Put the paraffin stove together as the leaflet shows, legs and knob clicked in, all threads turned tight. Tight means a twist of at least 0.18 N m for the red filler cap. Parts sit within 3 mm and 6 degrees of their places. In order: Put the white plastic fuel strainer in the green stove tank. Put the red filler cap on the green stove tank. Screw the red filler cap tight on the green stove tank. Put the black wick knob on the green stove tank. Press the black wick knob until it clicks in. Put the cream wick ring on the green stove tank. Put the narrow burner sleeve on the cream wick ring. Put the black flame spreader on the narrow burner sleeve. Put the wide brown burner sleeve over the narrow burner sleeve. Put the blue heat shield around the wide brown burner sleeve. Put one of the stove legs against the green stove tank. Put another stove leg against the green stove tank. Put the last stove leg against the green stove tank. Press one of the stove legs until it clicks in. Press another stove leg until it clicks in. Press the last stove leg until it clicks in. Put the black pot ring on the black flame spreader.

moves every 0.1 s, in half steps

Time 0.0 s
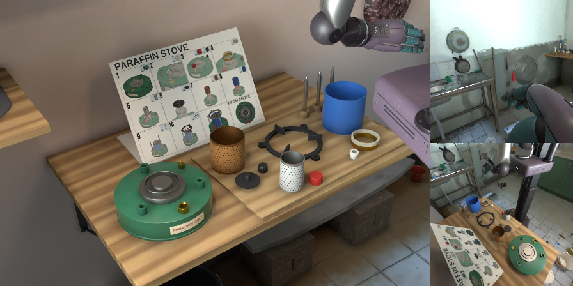C534 R602633552540564566592470473096t515488623i521606624m504606625r487607622l472604602e575527511

R503500499
B496502505
B485506517
B471512534
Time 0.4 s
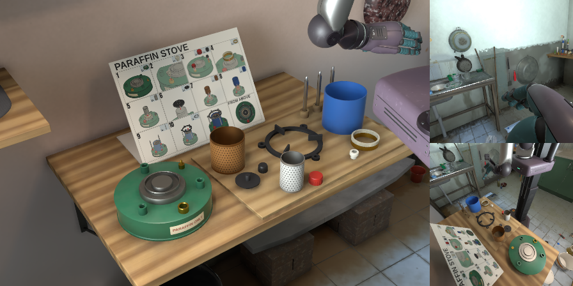C534 R598634549538564566592470477096t515488623i521606624m504606625r487607622l472604602e574527507

B458517548
B449519557
B446520561
B449519559
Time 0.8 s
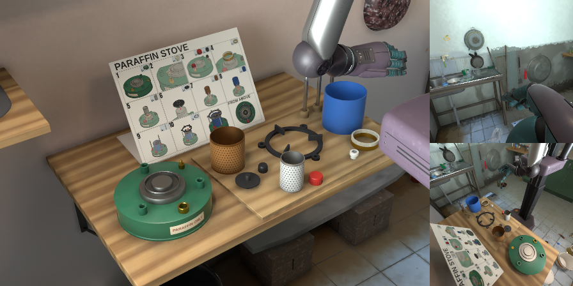C534 R580633518526564573595470493096t515488623i521606624m504606625r487607622l472604602e563527477

B456517551
B467513539
B481507523
hold
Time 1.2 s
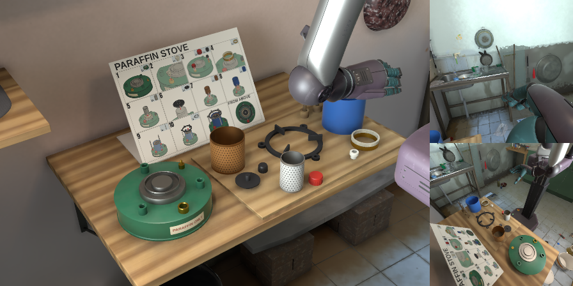C534 R572633500518564575595470502096t515488623i521606624m504606625r487607622l472604602e559527454

hold
hold
hold
hold
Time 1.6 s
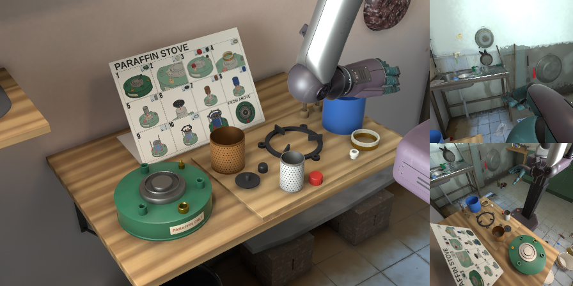C534 R572633502519564574595470502096t515488623i521606624m504606625r487607622l472604602e559527454

hold
R504498499
hold
hold
hold
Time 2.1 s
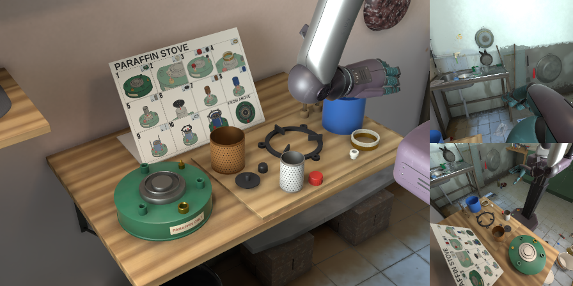C534 R572633502518564575595470502096t515488623i521606624m504606625r487607622l472604602e559527454

hold
R503506499e500508500
R503520499e500520500
R503538499e498540499
R503556499e495554503
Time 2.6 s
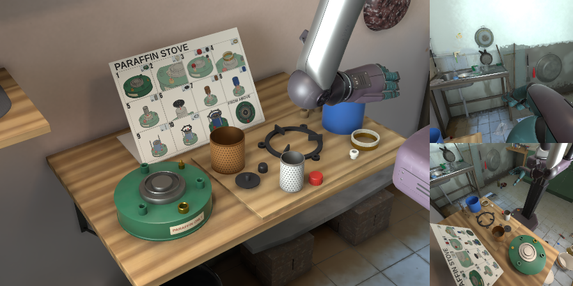C534 R572637501518564575595470502096t515488623i521606624m504606625r487607622l472604602e559529454

R503566499e492564504
R504566499e492566504
R504562499e495562503
R504556499e498558499
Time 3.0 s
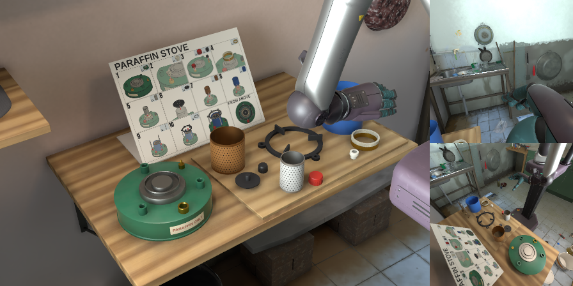C534 R572648502519564575595470502096t515488623i521606624m504606625r487607622l472604602e558540455

R503554499e500556500
R503550499e503552499
R502540501e510544495
Re510528495
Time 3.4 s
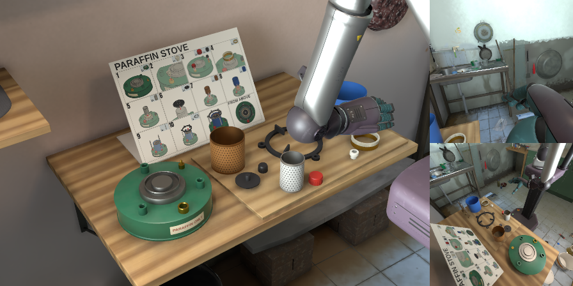C534 R572655502518564575595470502096t515488623i521606624m504606625r487607622l472604602e558548454

hold
hold
R503502499
hold
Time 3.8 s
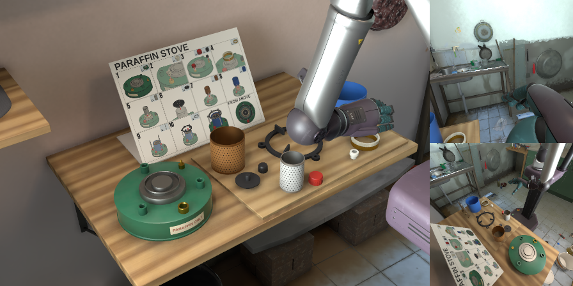C534 R572656502519564575595470502096t515488623i521606624m504606625r487607622l472604602e559549454

hold
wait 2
Ri499500500m500491500r500498500
Ri497500500m500470494r500475500l501490505
Ri495500500m501448474r501445484l504460505
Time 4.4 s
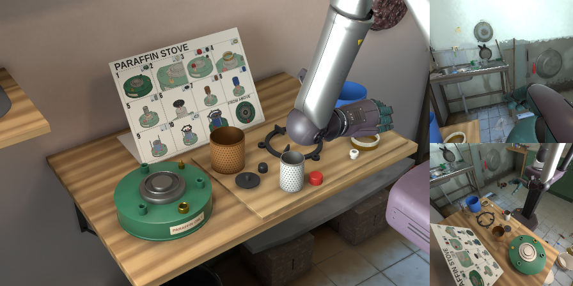C534 R572656502518564575595470502096t515488623i520606624m504600625r487604622l472604602e559550454

Ri495500500m502451454r502442458l507438483
Rm502472458r502464448l506450456
Rr501489468l503478457
Rl500499478
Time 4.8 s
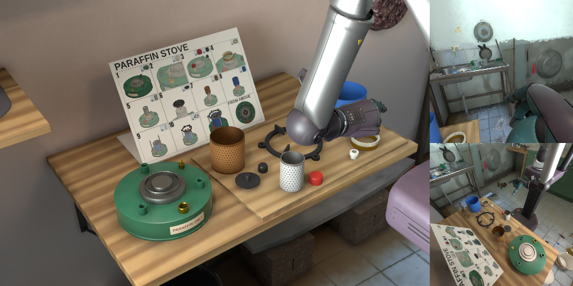C534 R572656502518564575595470502072t515488623i515605624m506544578r489540575l479538575e559550454

Rr501500498l500501494
Rr501500498l501500498
Rt500502501i500496501r500501496l500500497
R511502510499496504500t500512502i500483502
R522506524499492508500t500512501i500483501
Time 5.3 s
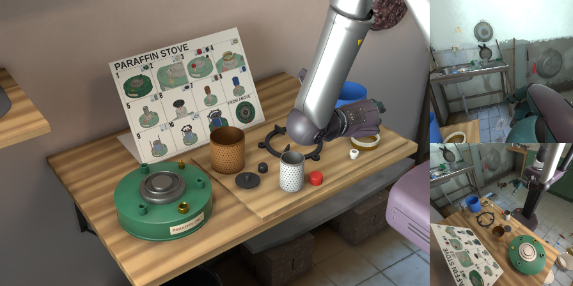C534 R572656502518564575595470503065t515491624i515598625m506543575r490540567l478539561e559550454

R537524542498486512500t500512500i500487500r500500499
R549548556499480516500t500507500i500489500
R554574566498474520500i500489500
R558592572495472522500t500504498i500495500
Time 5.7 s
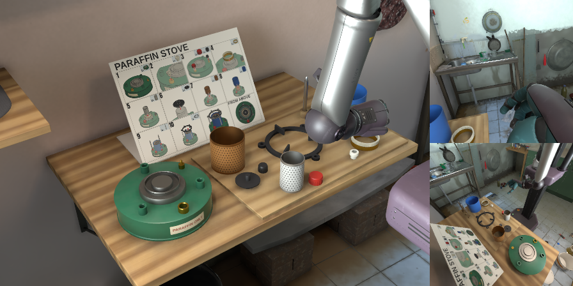C534 R578662510506565576597478512043t515504625i515580625m506543575r490540566l478539560e560551458

R560604573493472521500t500509500i500496500
R562608573492472523500t500512500
R561608571491472522500t500507500i501492499m500500499r500500499l501500499
R560604568491472522500t500499500i500499500r500500499
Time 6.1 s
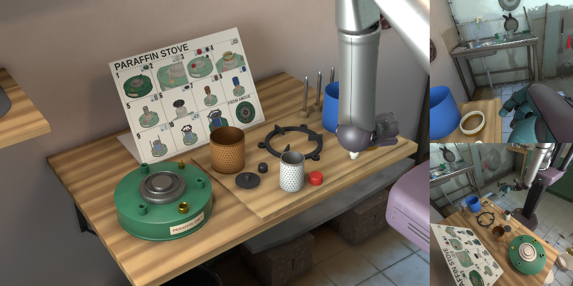C534 R585679522486567573596489527030t515514625i515575625m506543574r490540566l479539560e556563471

R551594561492476518500t499500500i500499500
R541582556493482515500t501519497i502485497m500500499r500500499l500501499
R523566545494488511500t500501500i500501500m500500501r500500501l500500501
R510550539t500499500i499506501m500500501r500500501l500500501
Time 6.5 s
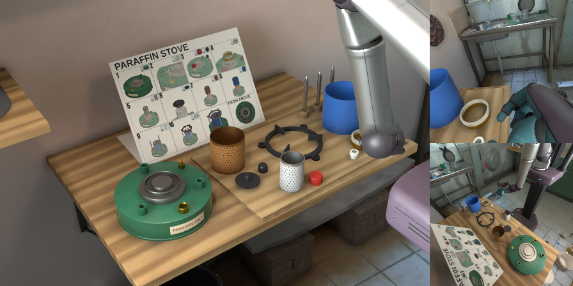C534 R591693532473568568592499538017t516523624i517566624m506543573r490540565l479539559e559576485

R502534526
R499518515500498500500
Ri500501500
hold
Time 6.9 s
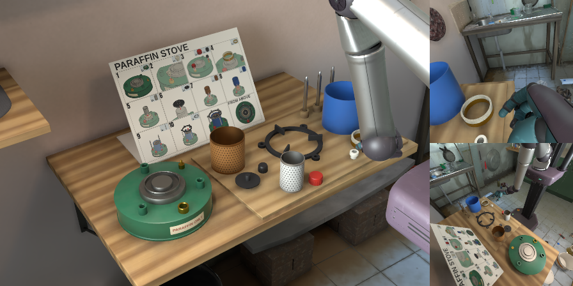C534 R591697535471568567592500540028t515517624i515576626m506543574r490540566l479539560e560579488

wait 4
R503498497
hold
hold
hold
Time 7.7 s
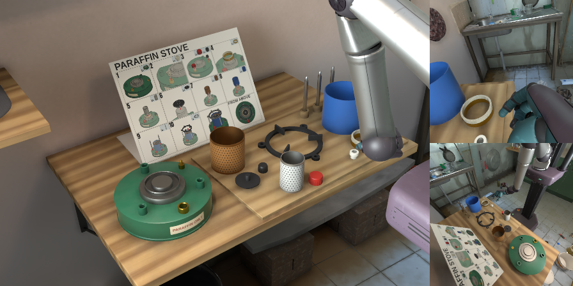C534 R591697535471568567592500540028t515517624i515576626m506543574r490540566l479539560e560580488

R495516509t500503500i500497500
R487532519t500504500i500496500r500500499l500500499
R482546528t501508499i501492499m500500497r500500497l500500498
R482548530t500502500i500497500m499500500r500500499l501500500
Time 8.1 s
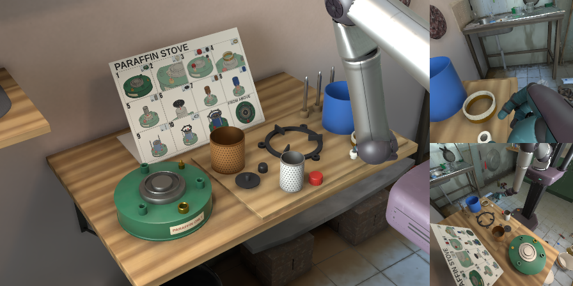C534 R589702538471568567592500540019t516523624i516570625m506543573r490540564l479539559e559583489

R484548530i500501500m500500501r500500501l500500501
R486544531t499502500i499496500l500500501
R489538528i499495500
R490532524t500504500
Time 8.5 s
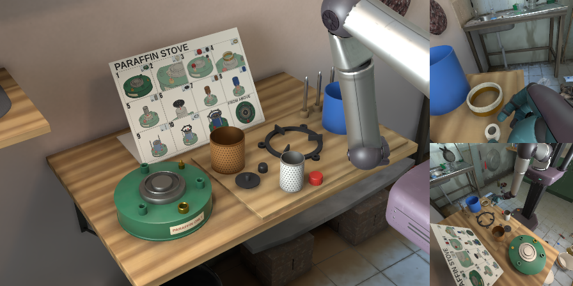C534 R587709543471568567592500540016t515524624i515567625m506543574r490540566l478539560e558590491

R495520515t500503500i500495500
R497512508t500503501i500495500
Rt500503500i501494500
Rt500504500i501494500
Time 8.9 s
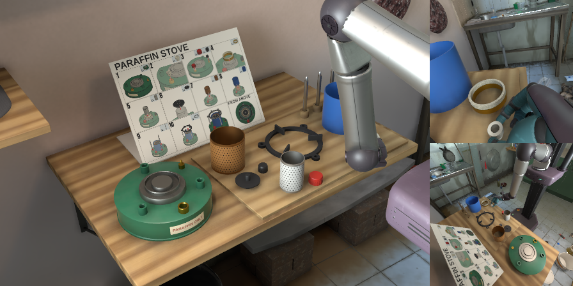C534 R586711544471568567592500540011t515527625i515562626m506543574r490540566l478539560e558593492

Rt500503499i500497499
Rt501507498i501493497m500500498r500500499l501500499
Rt501511497i502490496m500500497r500500497l501500497
Rt501512497i502489496m500500497
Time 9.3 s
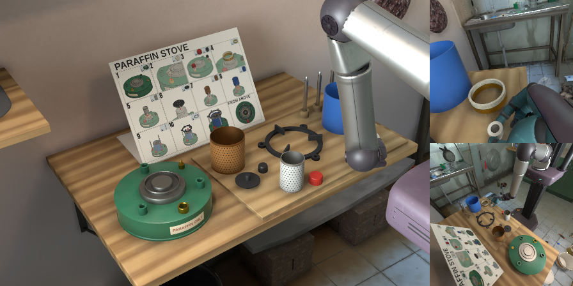C534 R586711544471568567592500540009t515528624i516561625m507544572r490540564l479539558e558593492

Rm500500497r500500497l501500497
Ri501490497m500500497r500500497l501500497
R501496498m500500497r500500497
R495480496499498502500m500500497r500500497l500500498
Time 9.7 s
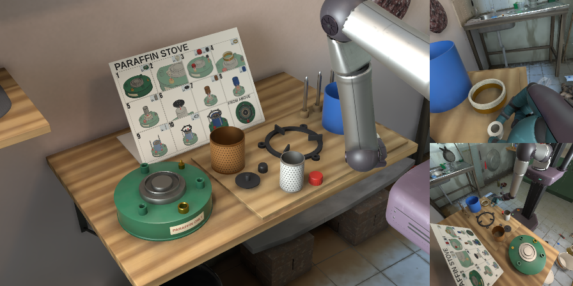C534 R586711544471568567592500540009t515528624i515561625m507544569r490540560l479539554e558593492

R484460491499494502500
R465440480500484500500m500500497r500501497l500501498
R444426467500476500500
R424416456500468500500m500500497
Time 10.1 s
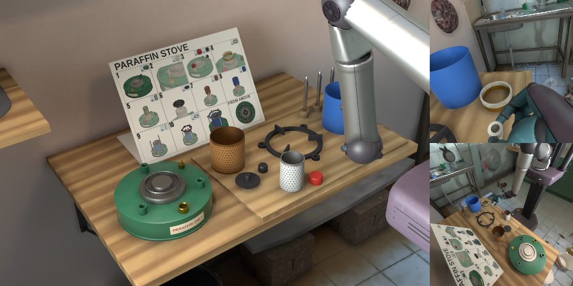C534 R580702541465569564588500547009t515528624i515561625m507544565r490541557l479540552e558585488

R412410448500464500500r499501499l500501499
R405410443500462500500
R399414441500460500500m500501499r500501499
R392426439502460501500e493426426
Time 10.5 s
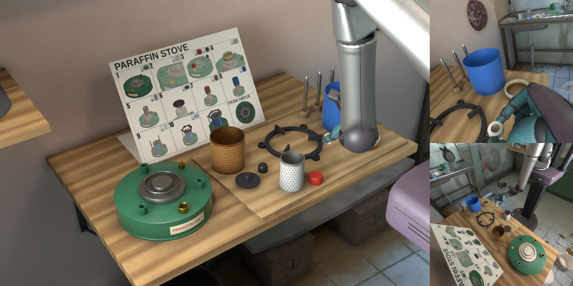C534 R564688532453569555576500564010t515528624i515561625m507544563r490542557l479541551e556570478

R387442435502458501500e489442431
R381462433499458502500r499501499l500501499e483462437
R377478432499458502500e478478444
R376492429499460502500e474492451
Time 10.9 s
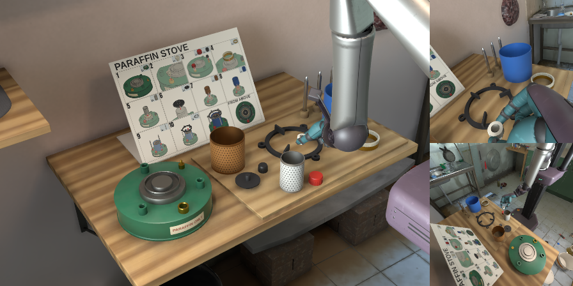C534 R544682521442569543560500580010t515528624i515561625m507545563r490543556l478542551e554562468

R374502429500460500500
R374506429500460500500
R372508428500460500500
R373508431500460500500
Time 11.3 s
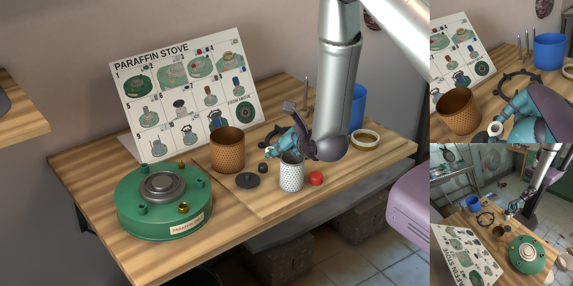C534 R523683509434569530542500591010t515528624i515561625m507545563r489543556l478542551e550563461

R371510430499462502500
R373510431500462500500
R372510428499460502500
R372508428499460502500e473516468
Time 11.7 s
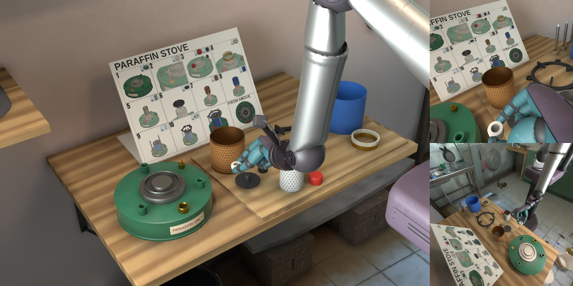C534 R505685499430569517524500597010t515528624i515561625m507545563r489543556l478542551e546565456

R373508431499460502500
R379508433500462500500
R386510437500466500500
R402514446502470501500
